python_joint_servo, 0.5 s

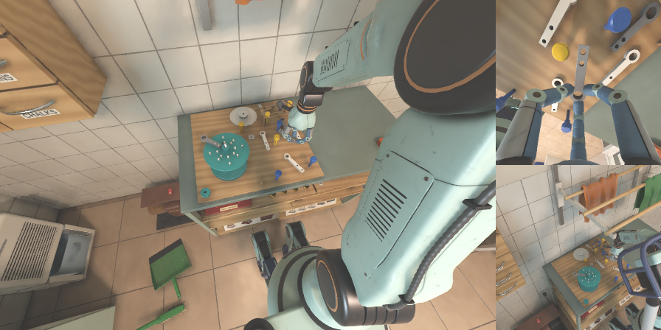R joints 12 10 111 3 47 69, 412 -85 86, 1 0 -100, 12 -99 0, 20, tips 0 -17 146, 14 9 146, -17 10 146. Torso joints 124. Base. Camera 54 193 596, 48 -12 -87, -25 -97 0
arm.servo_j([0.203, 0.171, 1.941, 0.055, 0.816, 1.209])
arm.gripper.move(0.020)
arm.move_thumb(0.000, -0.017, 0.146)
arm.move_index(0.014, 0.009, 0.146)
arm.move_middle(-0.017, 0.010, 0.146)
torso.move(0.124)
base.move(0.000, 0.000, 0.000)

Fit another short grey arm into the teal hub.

arm.servo_j([-0.089, -0.035, 2.037, -0.023, 0.933, 1.342])
arm.gripper.move(0.005)
arm.move_thumb(0.000, -0.007, 0.142)
arm.move_index(0.001, 0.001, 0.139)
arm.move_middle(-0.005, 0.003, 0.140)
